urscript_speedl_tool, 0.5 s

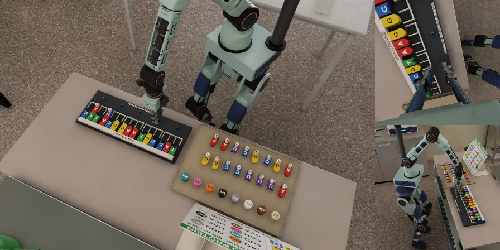R -108 1102 654, -1 100 0, 44 0 90, 28. Base. Camera 1188, 2 87 49, 100 -2 0

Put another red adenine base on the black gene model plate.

speedl(in_tool([-0.235, 0.048, 0.000, 0.00, 0.00, 0.04]), a=5)
rq_move(204)
set_base([0.000, 0.000, 0.000])
